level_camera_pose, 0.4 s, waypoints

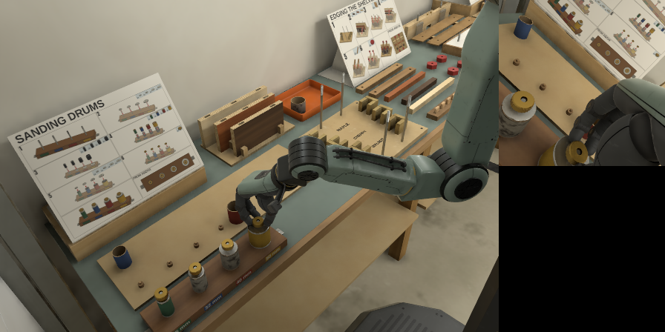R -43 713 669, -1 100 0, -78 -1 62, 17, tips 10 38 147, 32 77 149, 7 73 148, -13 51 67. Base. Camera 815, -6 63 77, 100 9 0
R489678417499600500422499562017t500500500i500500500m500500500r500500500 B500500500

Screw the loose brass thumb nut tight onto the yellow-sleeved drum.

R487673416500600501425500566036t510491501i499506500m501510501r500499508
